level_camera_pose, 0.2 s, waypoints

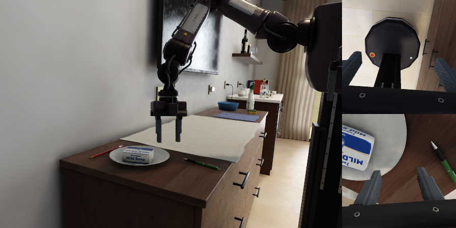R 2 198 745, 5 99 -15, 95 0 33, 53. L 450 29 557, 0 100 0, -90 0 44, 110. Camera 1083, 1 16 99, 100 -5 0
R500550436505599485595500533053 L613507389500600500410500544110

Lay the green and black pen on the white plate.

R515551435505600494582500558022
